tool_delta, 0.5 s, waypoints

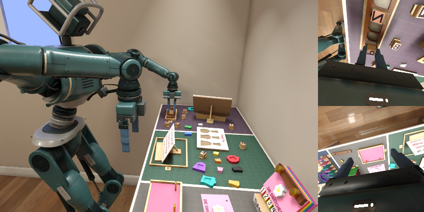R -83 313 578, 0 100 0, 11 0 99, 110. L 81 499 1292, -3 98 -19, 99 1 -11, 24. Base. Camera 1364, 0 34 94, 100 0 0

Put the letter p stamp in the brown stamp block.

R500500500 L501497509500500500489 B500500500
